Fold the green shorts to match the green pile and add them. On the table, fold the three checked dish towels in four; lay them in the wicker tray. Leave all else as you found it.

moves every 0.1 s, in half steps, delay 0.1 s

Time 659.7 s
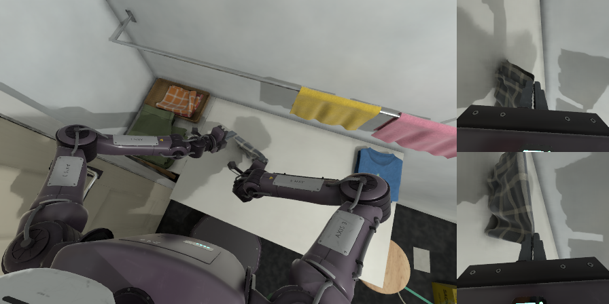C571 R518714314536561571543422545002e566625260 L487715344560562550543422546003e382627301

R471500467497500503500 L469500468
R472502468 L471502467497500503500
R471504469499500502500 L472506468e483492496
R472506471497500503500 L472506471497500503500
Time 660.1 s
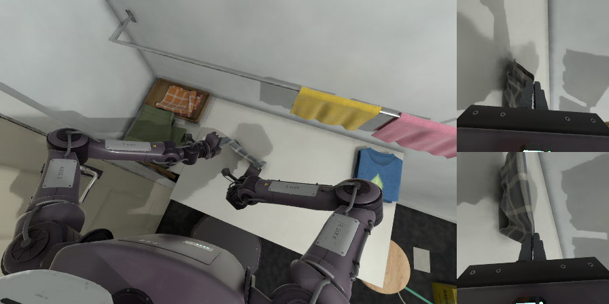C571 R512715307535562570544423546002e565631258 L481715337559564549544423547003e377626299

R480506477 L480504477
R486502485 L486502485
R492500491 L492500491
hold
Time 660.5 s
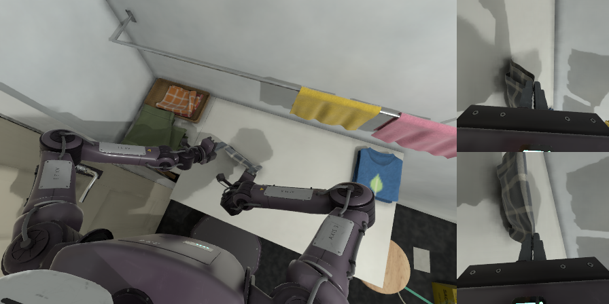C571 R507716302535564569545424547002e563635257 L476717332558565548545425548003e373625298

hold
hold
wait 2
R503498497
hold
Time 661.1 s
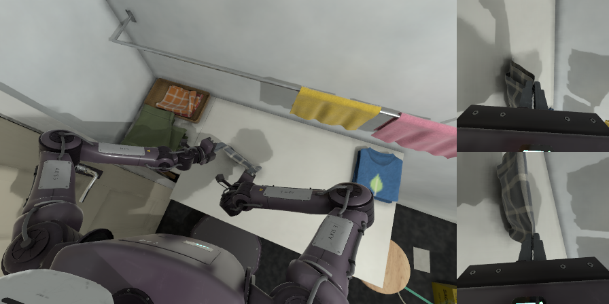C571 R507716302534564569545424547002e563635257 L476717332558565548545425548003e373625298

hold
hold
R492506491497500503500 L492504491497500503500
R485512481496500505500 L486512483496500505500
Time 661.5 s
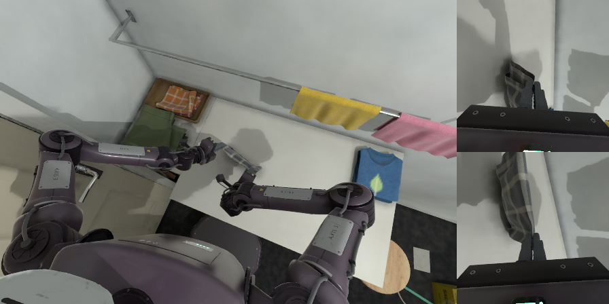C571 R507716302534564569545425548002e563635257 L476717332558566548545425548003e373625298

R479518476495500506500 L480518477495500506500
R476524473493500508500 L475524470493500508500
R476528473492500509500 L475528470491500508500
R477530472491500508500 L476530473491500508500
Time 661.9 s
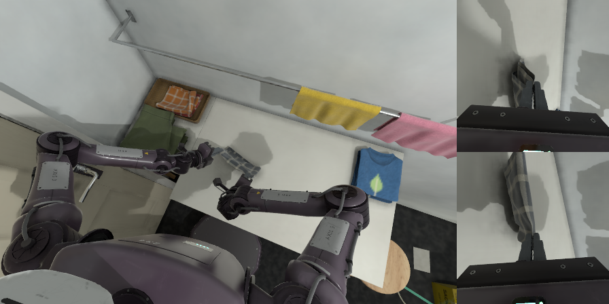C571 R502721297531569566549429551002e562638256 L471722327555571545549430552003e371625297

R478532473491498508500 L476530476492500509500
R478534473491498511500 L477532475491500511500
R480534477491500511500 L480536477491500511500
R483536480489500509500 L482536479489500509500e512504505
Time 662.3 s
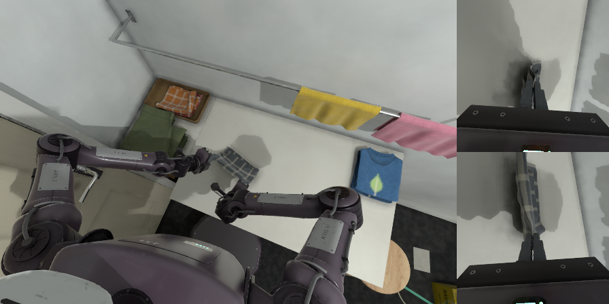C571 R497727292526575561553436556002e559641256 L466728322550577540553436556003e371626296

R483538480489500509500 L483538480489500509500e516506506
R485540481489500509500 L486538483491500511500e517510504
R486540483491500511500 L487540481492500509500e516514503
R488538484492500509500 L489538485493500508500
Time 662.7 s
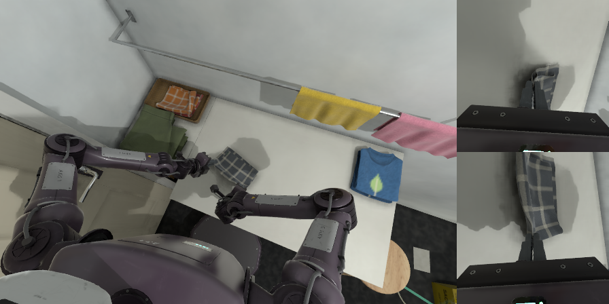C571 R493737288520581554558445561002e557644255 L462738318544584533558446561003e373628296

R492530488495500506500 L489530488495500506500
R495520490496500505500 L494520492496500505500
R497510495 L497510495
hold
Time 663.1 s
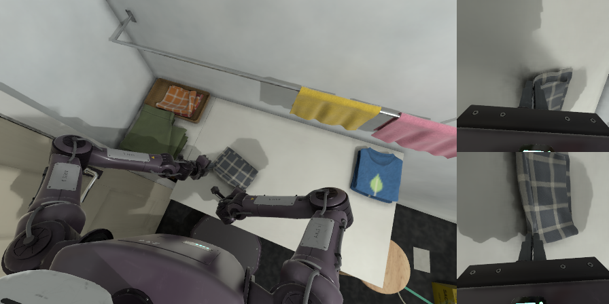C571 R491743286517584551560450562002e555645256 L460744316540586530560450563003e376631297

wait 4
L501498498
hold
hold
L501498498
R501498498
Re506510500 L501498498e497504503
Re510520495 Le492510503
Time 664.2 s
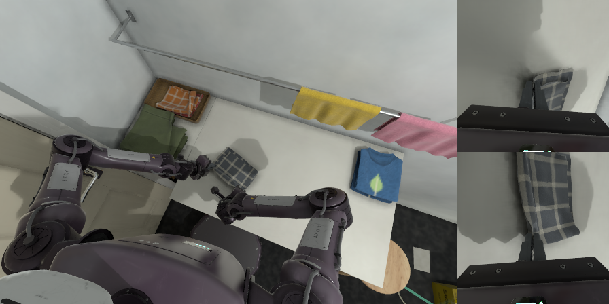C571 R491743286517584551560450563002e555645256 L460744316540587530560450563003e376631297

Re516528488 Le489512501
Re517530483 Le489512501
Re517536480 Le487514502
Re517542478 L501496498e486516501
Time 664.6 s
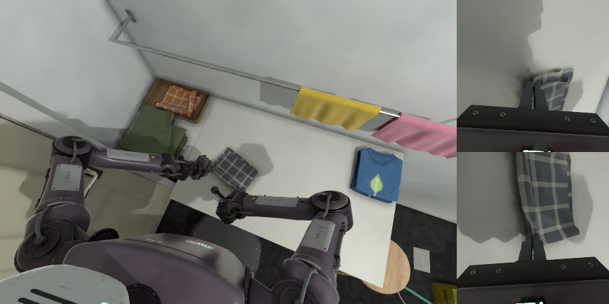C571 R491743286517584551560450563002e558651254 L460744316540587530560450563003e373634297

Re518548473 Le486518501
Re516552469 Le486518501
Re515556465 Le487520499
Re510558464 Le487520499
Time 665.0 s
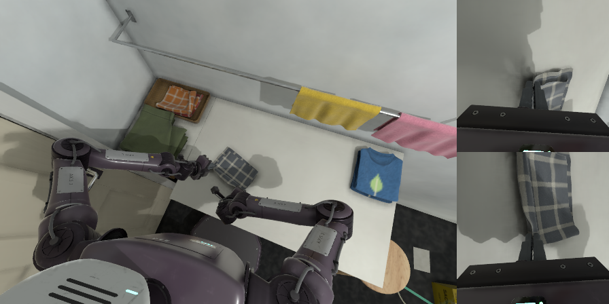C571 R491743286516584551560450563002e562661248 L460744316540586530560450563003e370638297

Re507556464 Le490520499
Re505550464 Le493518499
R500500497e502544470 L501500498e494514500
Re500536476 Le497512500
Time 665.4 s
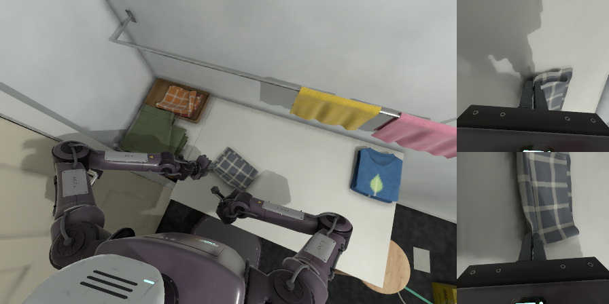C571 R491743286516584551560450563002e564673240 L460744316540586530560450563003e367642296

Re499526483 L500502497
hold
hold
hold
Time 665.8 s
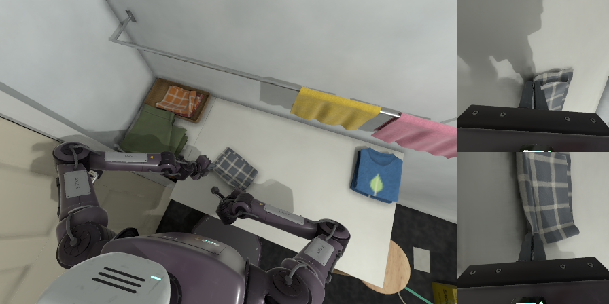C571 R491743286517584551560450562002e564679236 L460744316540586530560450563003e366644296

hold
hold
R508488507 L509486508
R517474517 L520472517
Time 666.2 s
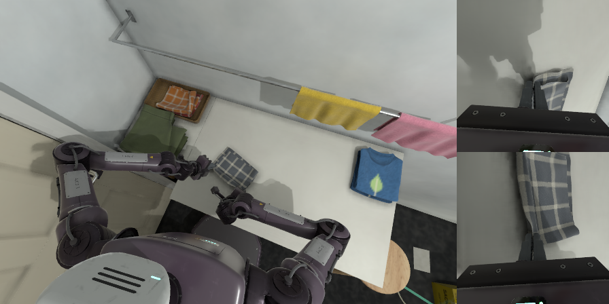C571 R491743286517584551560450563002e564679236 L460744316540587530560451563003e366644296

R526464522501500498500 L527460524501500498500
R532456528 L532454528
R533452529 L533450529501500498500
R533452529501500498500 L533450529501500498500
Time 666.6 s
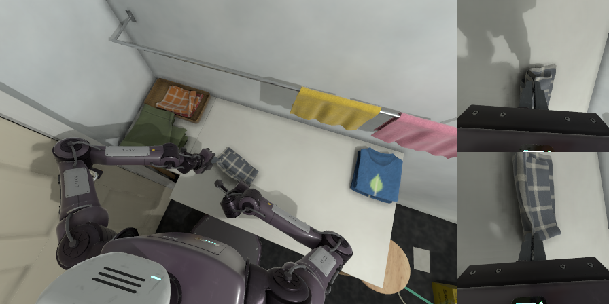C571 R497734292517584552560450562002e564682227 L467735322541586531560449562003e369641299

R532448530503500497500 L532448528501500498500
R533448529504500495500 L532448528503500497500
R534448527507498495500 L531448525505498497500e518478516
R534446527512496495500 L531446525510496495500e521480513
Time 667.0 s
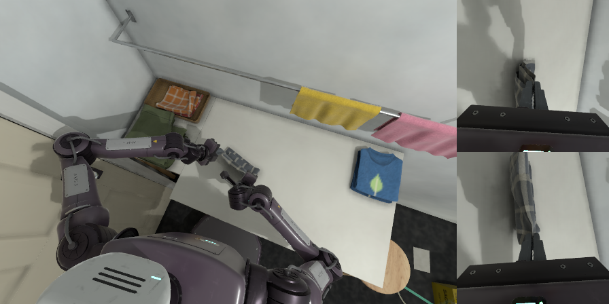C571 R505724299518583553558448562002e558689214 L474724329543585532558447562003e373638302

R536446529512494495500 L533446523511496494500e518482510
R536444529512494495500 L533446523509496492500
R533446523512494495500 L533446523511496494500
R534444525511496494500 L530446523510496495500
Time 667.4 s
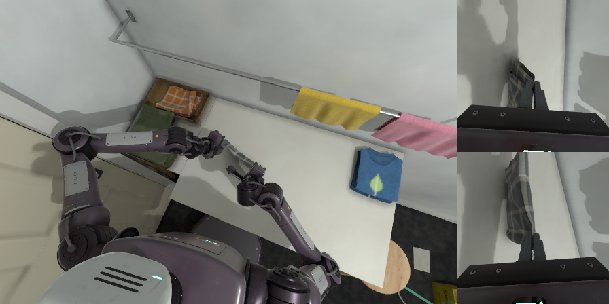C571 R512712305519577561554440559002e557691211 L481712334546580540554440559003e377633304

R531444525510496495500 L531444522511496494500
R530444523512494495500 L530444521509496492500
R530440523512494495500 L525442520511496494500
R530440523512494495500 L525440520511496494500
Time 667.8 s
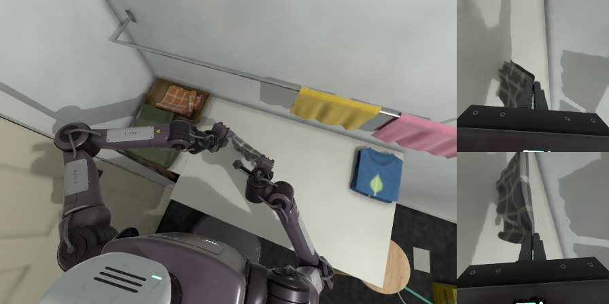C571 R520699311519571568548433556002e553693209 L488700340548574547549433556003e380630306

R526442522512496495500 L523442520511496494500e516480506
R524438524512496492500 L521440521511494494500e518478507
R523438523512496492500e452516530 L521440518511494494500e516480506
R523436523512494492500e446516535 L520438517512494492500e514482505
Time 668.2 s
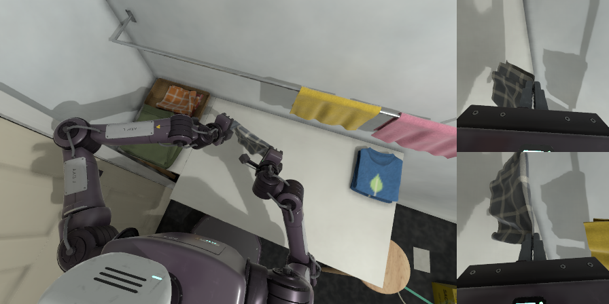C571 R526687316519564575543426552002e543697211 L493687344549568554544426552003e383626307

R521436521512494492500e445512539 L518438519512494492500e513482503
R520434520512496492500 L518436516511496494500
R521434518512496492500 L517436517511496494500
R518436519511496494500 L515436516512494492500
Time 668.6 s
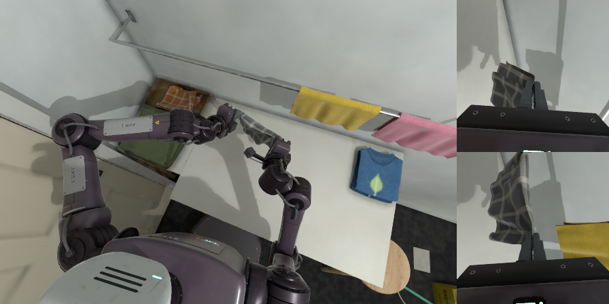C571 R531673322519556581537420547002e530701219 L498673349551560562538420547003e386622307

R512448513510496495500 L512450511508496494500
R509462508507498495500 L508466507505498497500
R506478502 L503482503504498498500
hold
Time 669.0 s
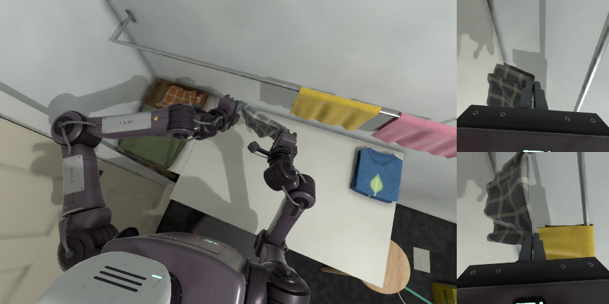C571 R533664325519551584533416544002e518700228 L500664351551555566534416543003e388619308

hold
L498498496
hold
hold
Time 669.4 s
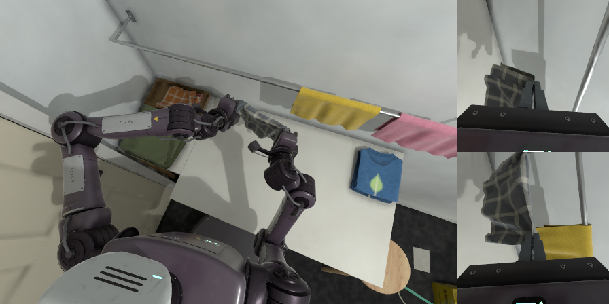C571 R534663325519551584533416543002e518700229 L500664351551554567533416543003e388619308

hold
L497498497
hold
hold
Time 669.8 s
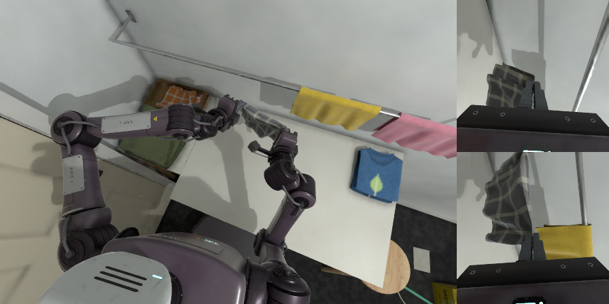C571 R534663325519551584533416543002e518700229 L500664351551554567533416543003e388619308

hold
hold
hold
hold
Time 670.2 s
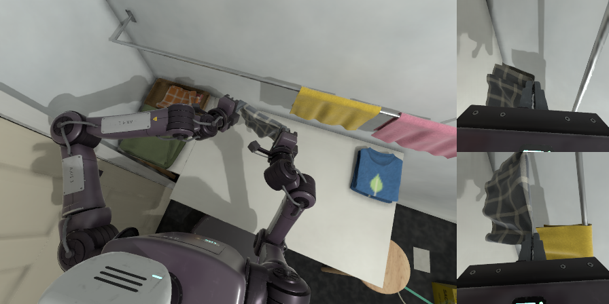C571 R534663325519551584533416543002e518700229 L500663351551554567533416543003e388619308

hold
hold
hold
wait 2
Re524502484
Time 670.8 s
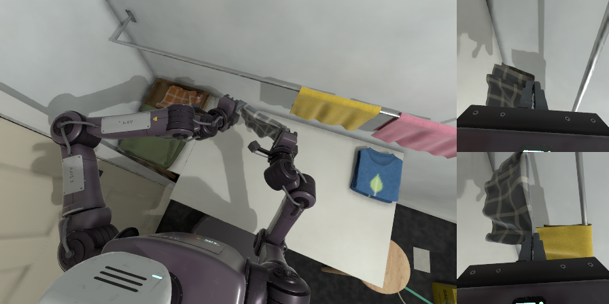C571 R534663325519551584533416543002e518700229 L500663351551554567533416543003e388619308

Re538504469
Re542504467
Re539502470
Re536502473
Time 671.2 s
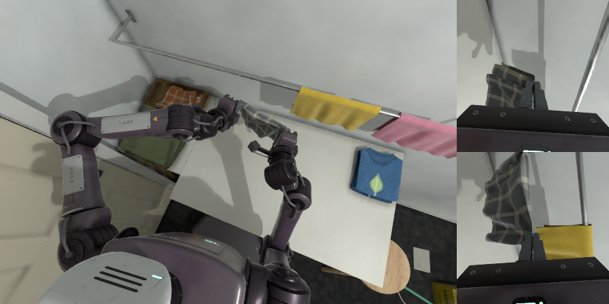C571 R534663325519551584533416543002e522701224 L500663351551554567533416543003e388619308

Re535500475
Re534498479
Re531496482
R500498497503500500500e530496487
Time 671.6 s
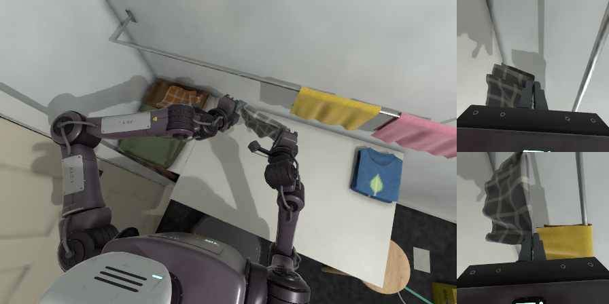C571 R534663325519551584533416544002e529701218 L500663351551554567533416543003e388619308

Re535494488
Re532492494
Re528492498 L500498497
Re529490504
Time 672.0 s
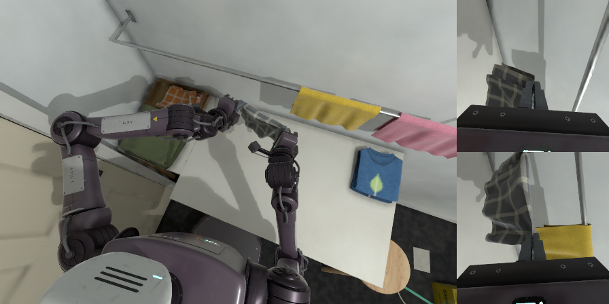C571 R534663325519550584533416543002e534700216 L500663351551554567533416543003e388619308

Re527490508
Re526490512
Re525490517
Re523490520
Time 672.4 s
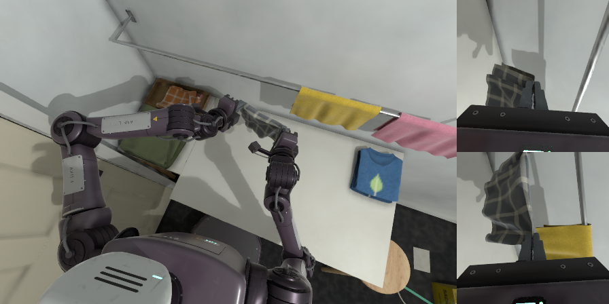C571 R534663325518550585533416543002e540698216 L500663351551554567533416543003e388619308

Re523488523
Re521486524
Re522486527
Re522484530
